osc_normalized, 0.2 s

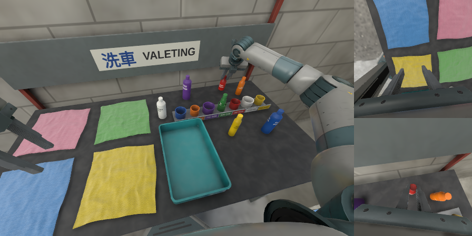R 805 -463 115, 48 -15 -86, -30 -95 0, 21. L 373 310 228, 0 -14 -99, 100 1 0, 61. Base. Head -12 48. Camera 132 -16 574, 65 -14 -74, -21 -98 0

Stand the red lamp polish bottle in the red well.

[-0.049, -0.001, 0.167, 0.000, 0.000, 0.000, 0.77, 0.000, 0.000, 0.000, 0.000, 0.000, 0.000, 0.05, 0.000, 0.000, 0.000, 0.000, 0.000]
